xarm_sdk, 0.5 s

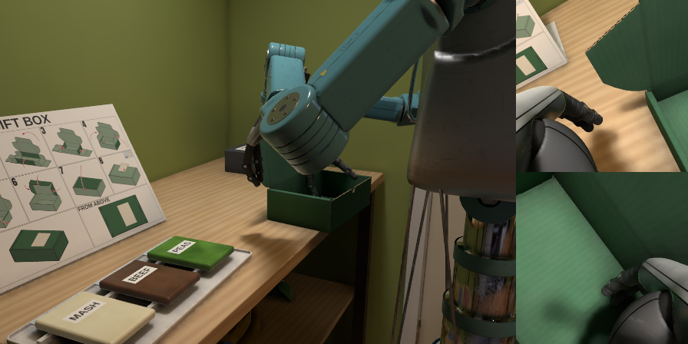R 392 -105 850, -58 -15 -80, 78 20 -60, 96, tips 15 -12 123, 21 105 124, 4 104 126. L 377 159 949, -33 -30 -90, -87 -26 41, 96, tips 15 12 123, 21 -104 125, 4 -106 126. Base. Camera -160 946 1181, 59 -77 -24, -80 -61 0
right.set_servo_cartesian([391.8, -104.8, 849.5, -143.5, 0.0, 104.3])
right.set_gripper_position(850)
right.move_thumb(15.2, -11.9, 122.9)
right.move_index(21.3, 104.9, 124.2)
right.move_middle(4.1, 103.8, 125.6)
left.set_servo_cartesian([376.7, 158.7, 949.5, 155.4, -10.0, -68.6])
left.set_gripper_position(850)
left.move_thumb(15.5, 12.1, 123.1)
left.move_index(20.8, -103.9, 124.8)
left.move_middle(4.3, -106.4, 125.7)
base.move(0.0, 0.0, 0.0)

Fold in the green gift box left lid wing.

right.set_servo_cartesian([389.7, -106.3, 841.0, -141.8, -0.3, 104.4])
right.move_thumb(14.8, -11.4, 123.3)
right.move_index(21.2, 105.0, 124.0)
right.move_middle(4.1, 132.7, 116.5)
left.set_servo_cartesian([427.1, 155.6, 948.6, 151.7, -13.1, -70.2])
left.set_gripper_position(846)
left.move_thumb(15.5, 12.2, 123.3)
left.move_index(20.8, -105.8, 124.6)
base.move(0.1, 0.1, 0.0)
